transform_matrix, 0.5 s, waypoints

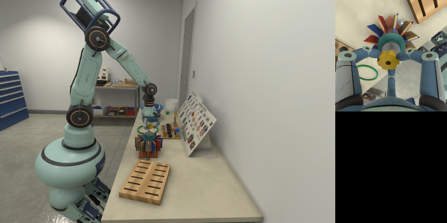R 313 116 179, 0 1 -100, -99 -15 -1, 34, tips 0 -32 134, 19 11 131, -18 11 131. Base. Camera 352 -807 612, 7 94 -33, 100 -6 5
matrix: 0.149 -0.989 0.005 0.313 -0.989 -0.149 0.008 0.116 -0.008 -0.006 -1.000 0.179; gripper: 0.034; thumb: 0.000 -0.032 0.134; index: 0.019 0.011 0.131; middle: -0.018 0.011 0.131
base: 0.000 0.000 0.000

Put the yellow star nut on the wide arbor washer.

matrix: 0.149 -0.989 -0.001 0.306 -0.989 -0.149 0.015 0.115 -0.015 -0.001 -1.000 0.171; gripper: 0.019; thumb: 0.000 -0.021 0.128; index: 0.006 0.003 0.123; middle: -0.007 0.002 0.124
